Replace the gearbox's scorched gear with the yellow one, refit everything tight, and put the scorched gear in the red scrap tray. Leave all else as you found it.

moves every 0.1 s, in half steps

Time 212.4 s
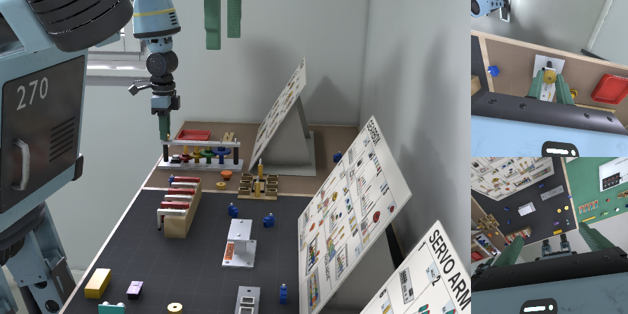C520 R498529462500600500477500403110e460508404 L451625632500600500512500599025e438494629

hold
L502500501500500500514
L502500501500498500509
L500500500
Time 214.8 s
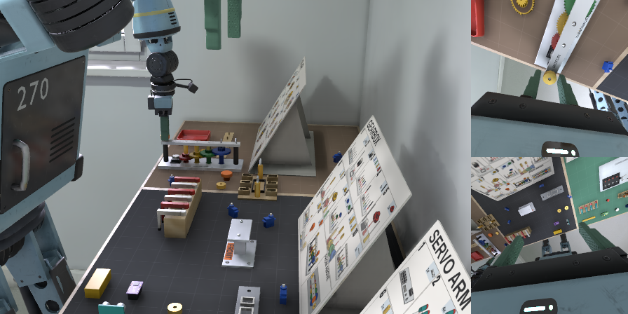C520 R498529462500600500477500403110e460508404 L451625632500600500517500401034e437494630

L501500498500392500500
L498500499500392500500
L499500502501392498500
L500500500501392498500
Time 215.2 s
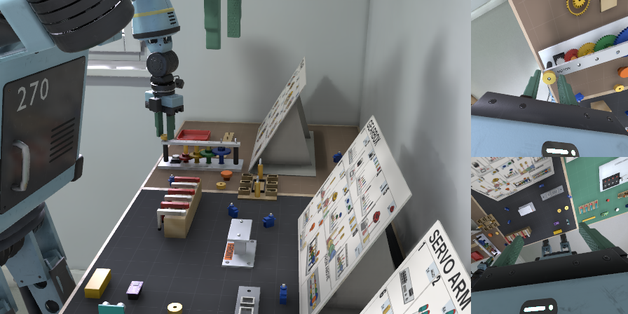C520 R498529462500600500477500403110e460508404 L451625632500600500583500445034e436494630

L500500500501390498500
L498500499500392500500
L500500500498392499500
L500500500501390498500e489502505
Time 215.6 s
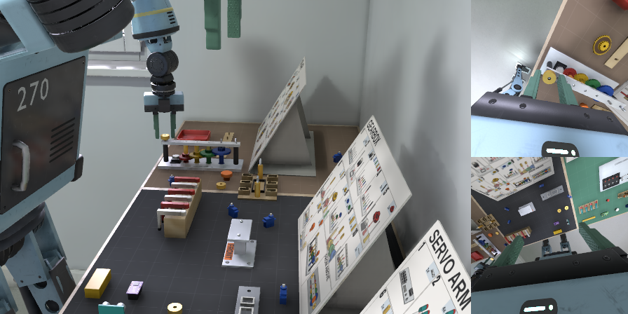C520 R498529462500600500477500403110e460508404 L451625632500600500597500524034e435494630

L500500500501392498500
L500500500501400498500
L500500500500436500500
hold
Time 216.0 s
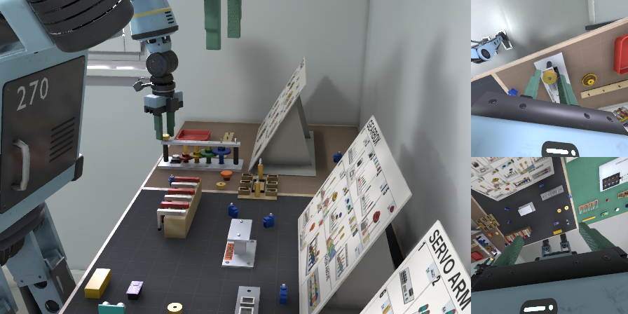C520 R498529462500600500477500403110e460508404 L451625632500600500561500579034e433495631

hold
L502500501500500500500
hold
L500500500
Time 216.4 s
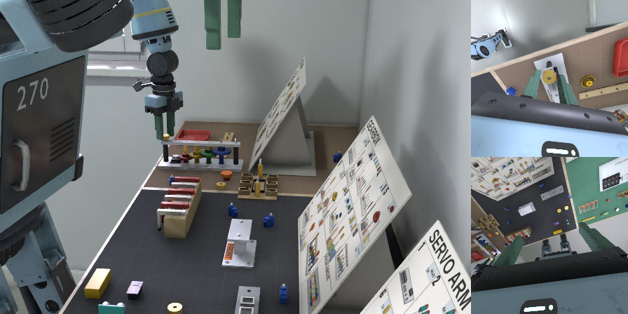C520 R498529462500600500477500403110e460508404 L451625632500600500559500580034e433495631

L500500500500500500479
hold
hold
hold
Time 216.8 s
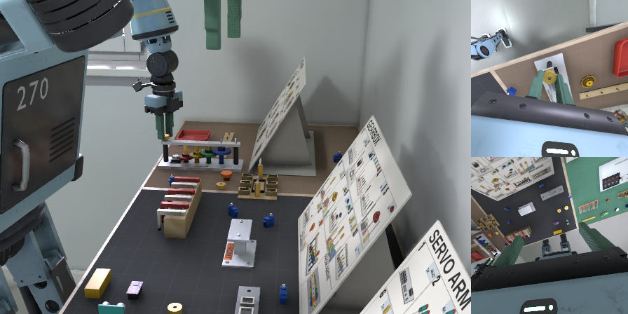C520 R498529462500600500477500403110e460508404 L451625632500600500559501580024e433495631

L500500500500508500500
L500500500500546500500
L500500500500588500500
L502500501500606500500
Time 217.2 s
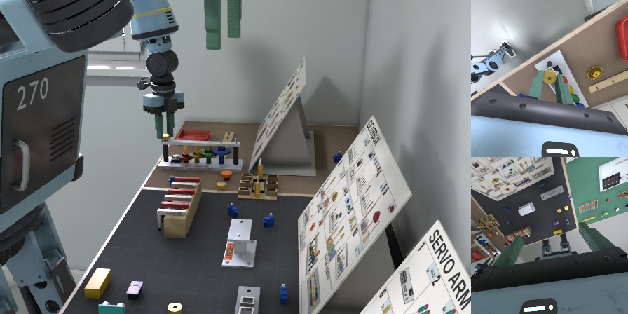C520 R498529462500600500477500403110e460508404 L451625632500600500583500556024e433495631

L502500501500608500500
L502500501500608500500
L502500501499608502500
L502500501499608502500
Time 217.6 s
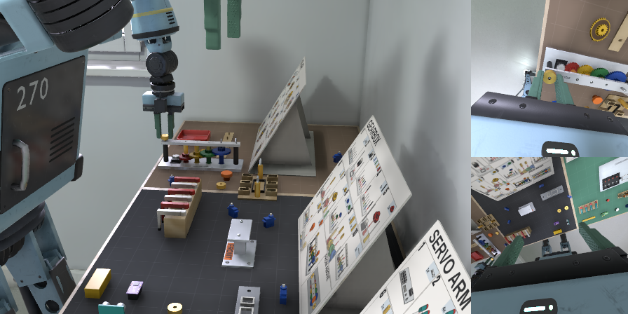C520 R498529462500600500477500403110e460508404 L451625632500600500597500478024e435494630

L502500501500610500500
L502500501500610500500
L502500501500608500500
L502500501500608500500
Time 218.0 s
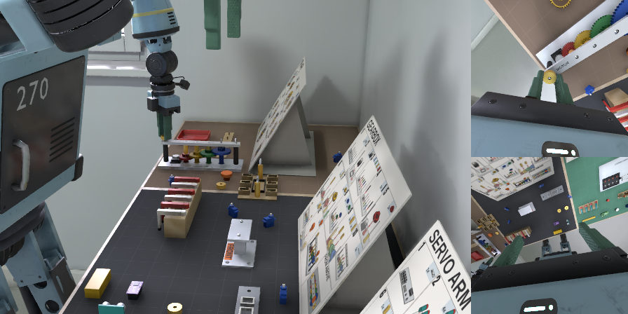C520 R498529462500600500477500403110e460508404 L450625632500600500550500413024e436494630

L502500501502610501500
L502500501502610501500e510500497
L502500501499608502500e507500497
L502500501499608502500
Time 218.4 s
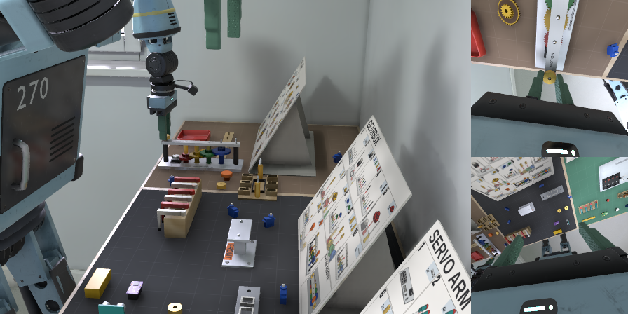C520 R498529462500600500477500403110e460508404 L451625632500600500471500404023e438494629

L502500501500612500500
L502500501500610500500e503500500
L502500501499610502500e500500500
L502500501499610502500
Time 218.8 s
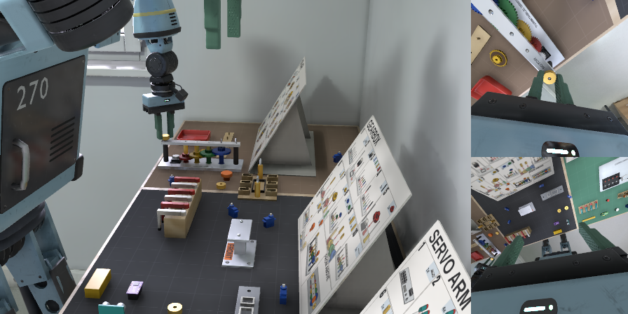C520 R498529462500600500477500403110e460508404 L451625632500600500410500457023e439494629

L502500501502610501500
L502500501502608501500e507498497
L502500501499606502500e507500497
L502500501499590502500e521498491
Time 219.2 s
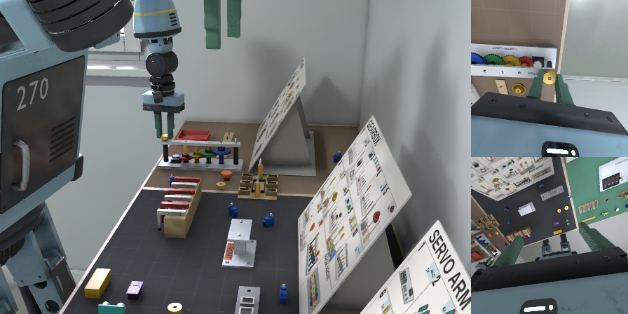C520 R498529462500600500477500403110e460508404 L451625632500600500407500535023e440494629

L502500501502578501500e551496480
L502500501502570501500e556498477
L502500501500580500500
L503500502500596500500
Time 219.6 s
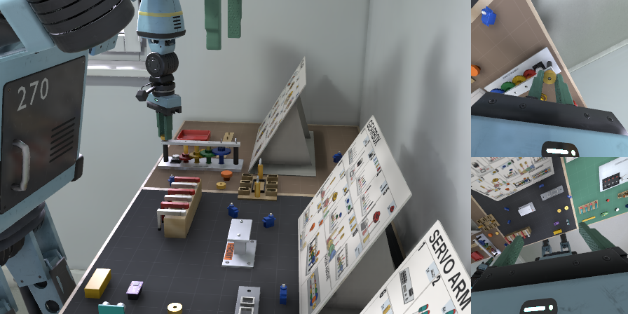C520 R498529462500600500477500403110e460508404 L450625632500600500443500582023e448493625

L503500502502602501500
L503500502502600501500
L503500502500576500500
L503500502500536500500
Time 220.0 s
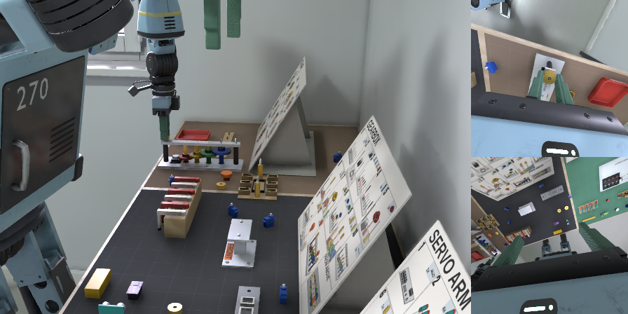C520 R498529462500600500477500403110e460508404 L450625632500600500509500600023e447493625

hold
hold
hold
L503500502500500500515
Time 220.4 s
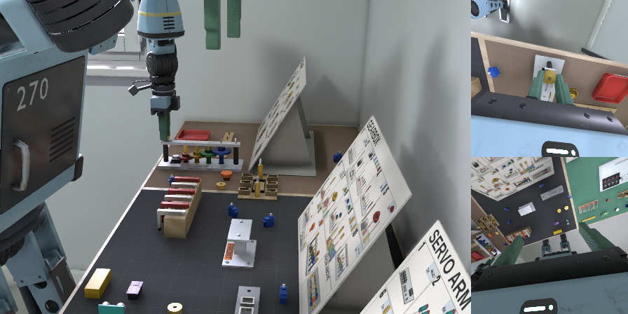C520 R498529462500600500477500403110e460508404 L450625632500600500513500599023e448493625

L503500502500500500511
hold
hold
L500500500500474500500
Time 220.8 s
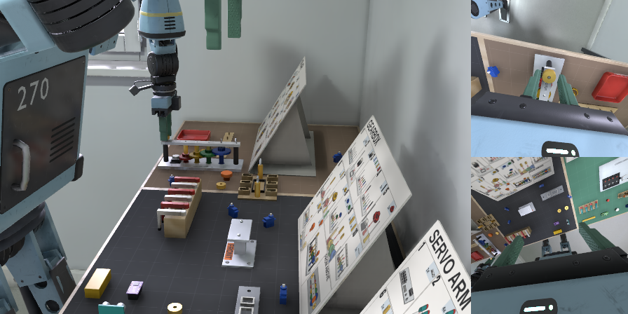C520 R498529462500600500477500403110e460508404 L451625632500600499511501599034e448493625

L498500499500434500500
L500500500501406498500
L500500500501396498500
L498500499500398500500e520500492
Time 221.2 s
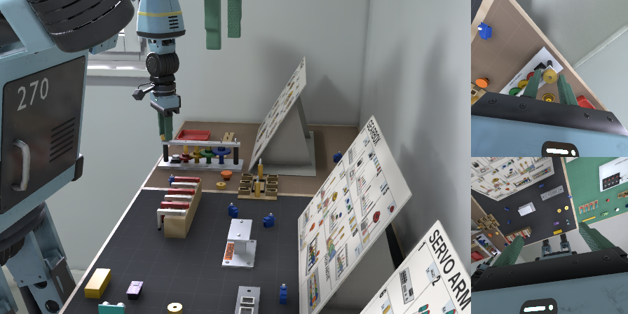C520 R498529462500600500477500403110e460508404 L451625632500600500444500583034e447493625

L498500499500400500500e538500485
L502500501501402498500e538504481
L503500500501400498500e549504474
L500500500500398500500e533504482
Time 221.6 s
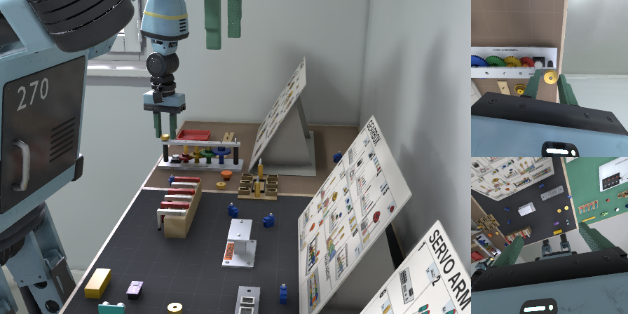C520 R498529462500600500477500403110e460508404 L451625632500600500402500521034e456494621

L498500499500398500500e509498494
L500500500501398498500e492498504
L497500500501396498500e492498504
L500500500500396497500e492496504
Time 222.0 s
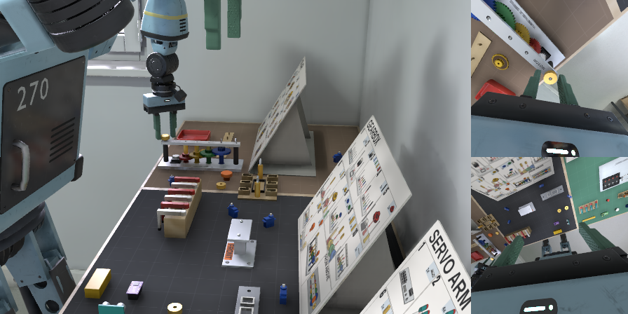C520 R498529462500600500477500403110e460508404 L451625632500600500416500446034e456494621

L500500500498396499500e492500504
L500500500500396500500e512504494
L500500500500396500500e517502490
L500500500500398500500
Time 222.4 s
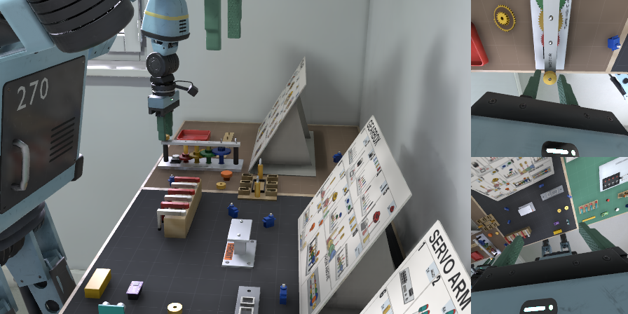C520 R498529462500600500477500403110e460508404 L451625632500600500478500402034e457494620

L500500500501398498500
L500500500501396498500e488498506
L498500499500396500500e489498505
L500500500500396500500e493498503
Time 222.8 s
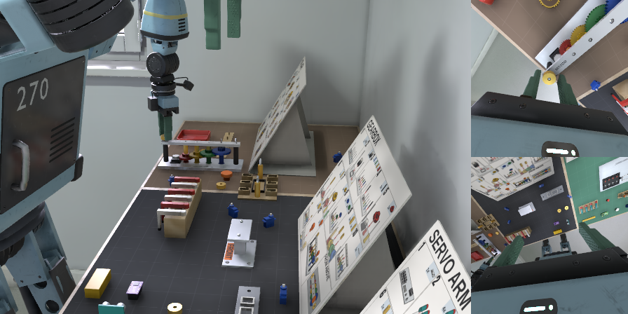C520 R498529462500600500477500403110e460508404 L451625632499600500554500416034e456494621

L500500500501396498500e512502494
L500500500501396498500e516504492
L500500500500398497500e504500498
L500500500500418497500
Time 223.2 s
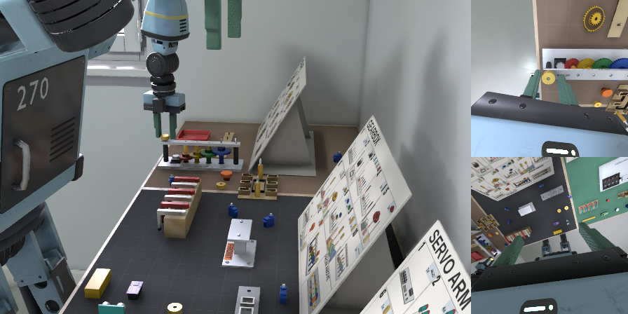C520 R498529462500600500477500403110e460508404 L451625632500600500597500476034e457494620

L500502500500456500500
hold
L500500500
hold
L500500500500500500479
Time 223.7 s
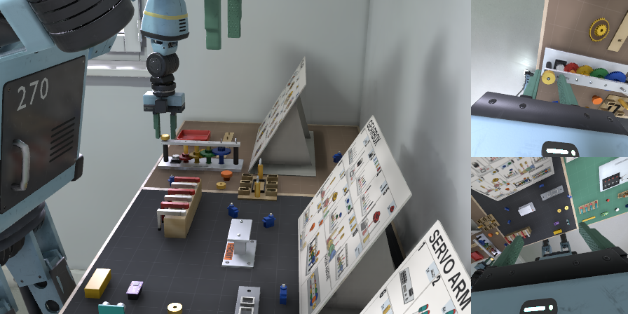C520 R498529462500600500477500403110e460508404 L451625632500600500599500487034e456494621

hold
hold
hold
L503500500500522500500
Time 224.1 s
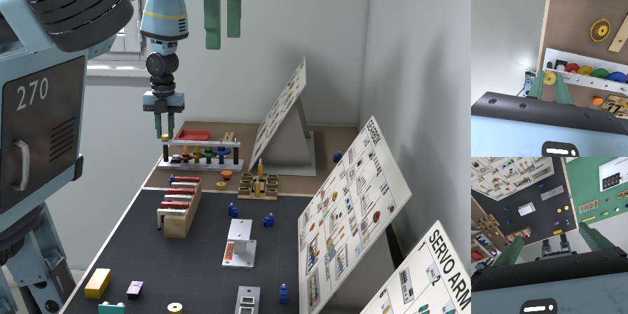C520 R498529462500600500477500403110e460508404 L450625632500600500599501488023e456494621

L503500500500564500500e509500494
L503500500500596500500
L503500500499606502500
L503500500499606502500e508502496
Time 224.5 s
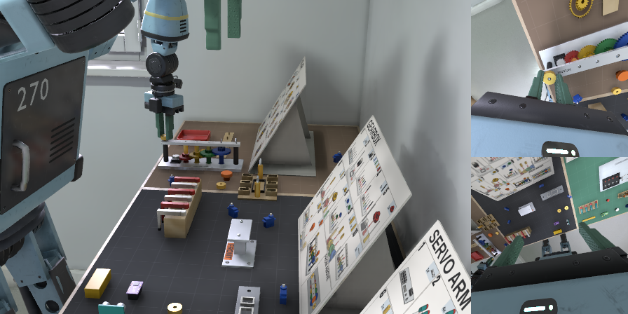C520 R498529462500600500477500403110e460508404 L450625632500600500574500433023e458494620

L503500500499608502500e513502492
L503500500500608500500e513502492
L503500500500608500500
L503500500499608502500
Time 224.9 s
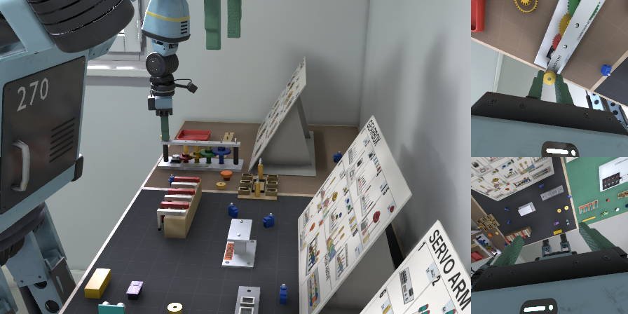C520 R498529462500600500477500403110e460508404 L450625632500600500503500400023e460495618

L502500501499608502500e517506490
L502500501500608500500e518502488
L503500502500606500500
L503500502500606500500e514502491
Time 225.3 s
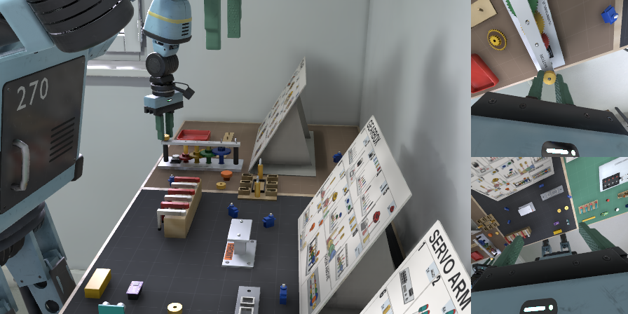C520 R498529462500600500477500403110e460508404 L450625632500600500429500429023e463496617

L503500502502608501500
L503500502502608501500
L503500502499606502500
L503500502500608503500e522508486
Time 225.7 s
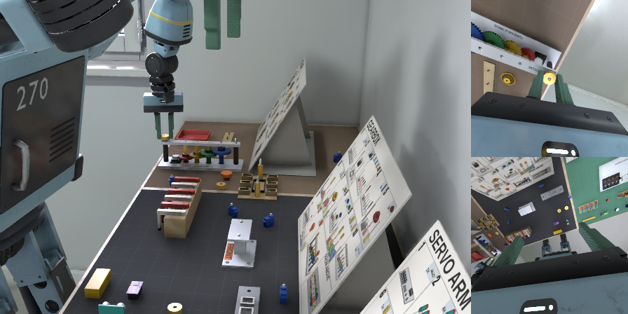C520 R498529462500600500477500403110e460508404 L450625632500600499400500502023e466497615

L504500501502608501500
L506500502502606501500
L506500502500606500500e522508484
L506500502500608500500
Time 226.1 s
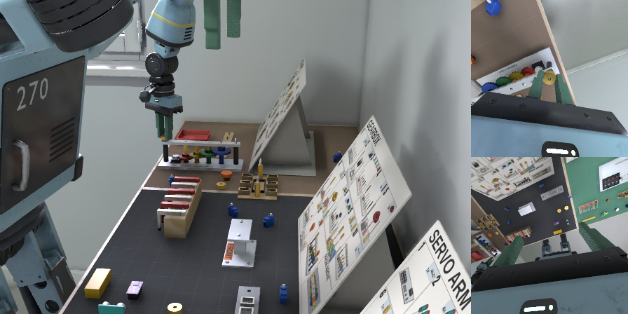C520 R498529462500600500477500403110e460508404 L450626632500600500432500573023e470499612

L506500502502608501500
L506500502500608500500e519508484
L506500502500608500500
L507500500500586500500
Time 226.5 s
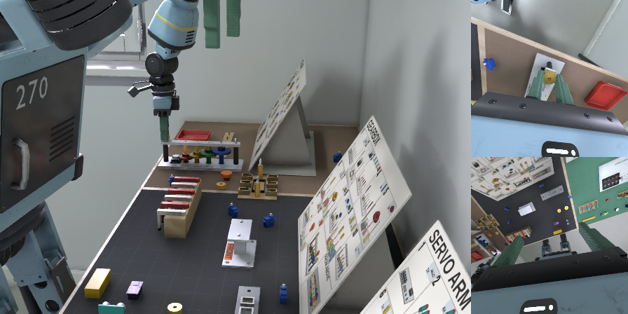C520 R498528462501600500477500403110e459507404 L450626632500600500507500600023e474501609

L507500500500544500500
hold
hold
hold
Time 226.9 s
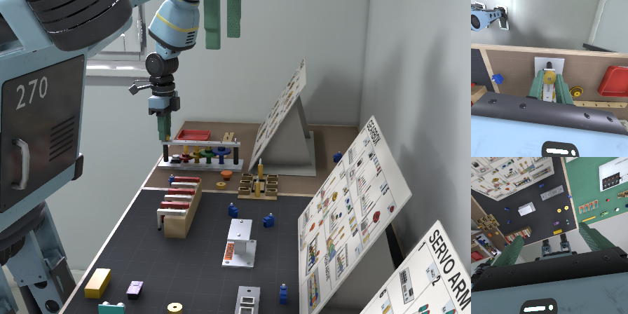C520 R498529462500600500477500403110e459508404 L450626632499600500526500597023e475501608

L507500500500500500514
L507500500500500500511
hold
hold
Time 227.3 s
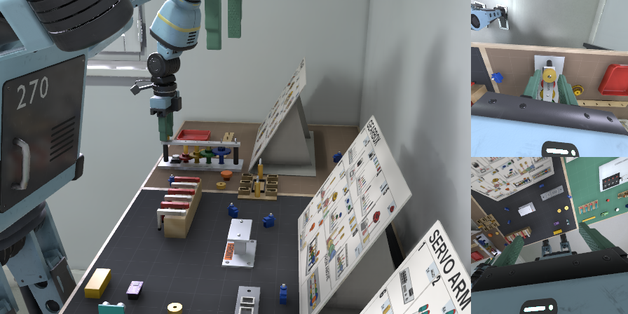C520 R498529462500600500477500403110e459508404 L451626632499600500526500596034e475501608

L497500500501480498500e499498502
L497500500501436498500e493494507
L500500500500404500500
L500498500498392499500e483490513
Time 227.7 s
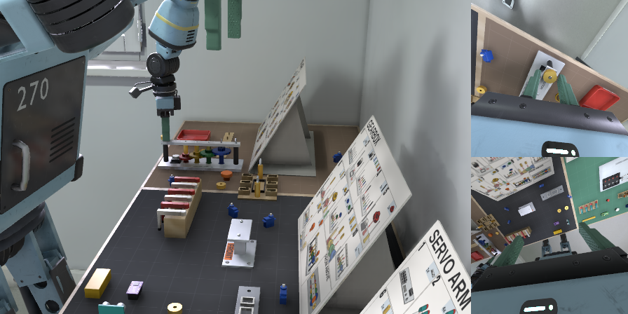C520 R498529462500600500477500403110e460508404 L451625632500600500475500597034e473500609

L500500500501392498500
L500500500501392498500
L500500500501390498500e483494513
L500500500500390500500
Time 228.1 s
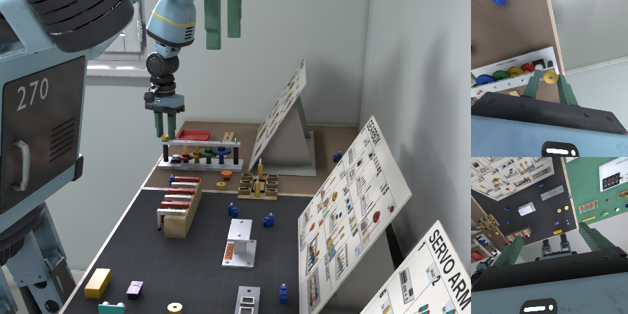C520 R498529462500600500477500403110e460508404 L451626632500600500412500547034e469498612

L500500500500392500500e485494511
L500500500501392498500
L500500500501392498500e481494513
L499500502498392499500e486496509
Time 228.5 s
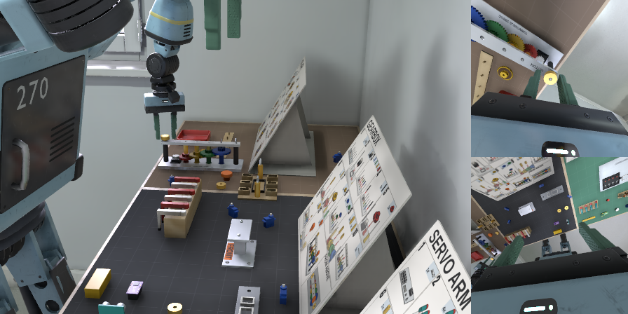C520 R498529462500600500477500403110e460508404 L451625632500600500405500468034e465496615

L500500500498392499500
L500500500500392500500
L500498500501390498500
L500500500501390498500
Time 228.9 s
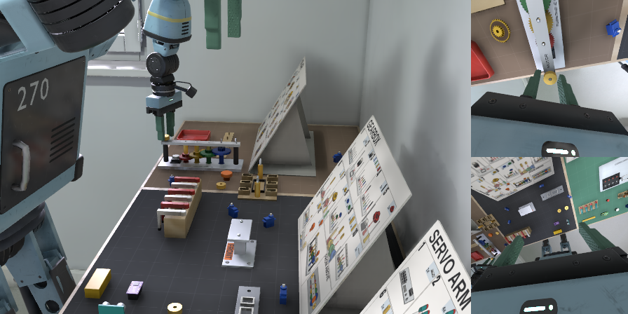C520 R498529462500600500477500403110e460508404 L451625632500600500460500408034e462495617

L500502500500392500500e486498509
L500500500500392500500
L500500500501392498500
L500500500501392498500e487498508
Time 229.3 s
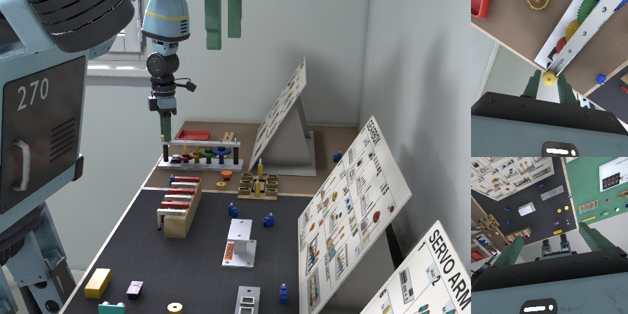C520 R498529462500600500477500403110e460508404 L451626632500600500539500408034e458494620

L498500499498392499500e488498506
L500500500498390499500
L500500500500402500500
L500500500501428498500
